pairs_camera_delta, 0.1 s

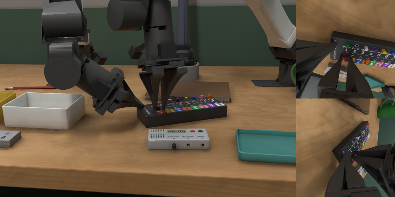R -18 11 722, 80 54 27, 59 -79 -18, 0. L 22 10 706, 10 99 6, 96 -11 26, 16. Camera 263, -2 -95 -30

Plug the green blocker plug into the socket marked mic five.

R: position x=+0 y=+0 z=+0 rotation rx=-0.1 ry=-0.1 rz=+0.1 | L: position x=+0 y=-13 z=+0 rotation rx=-0.8 ry=-0.8 rz=+0.8
